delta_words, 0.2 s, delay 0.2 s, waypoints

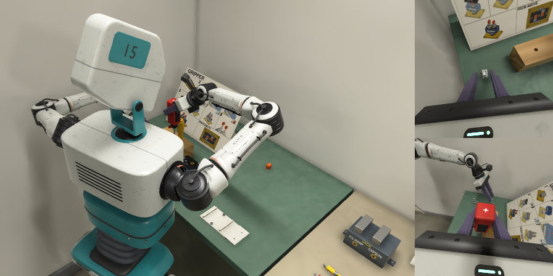R -118 797 1297, -56 64 53, 68 -1 73, 42. L -271 1004 1516, 52 80 31, 51 0 -86, 38. Base. Camera 1068, 2 59 81, 100 -4 0

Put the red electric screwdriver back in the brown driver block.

R left 25 up 1 away 51 tipaway 0 close 10 L right 1 tipaway 0 B500500500
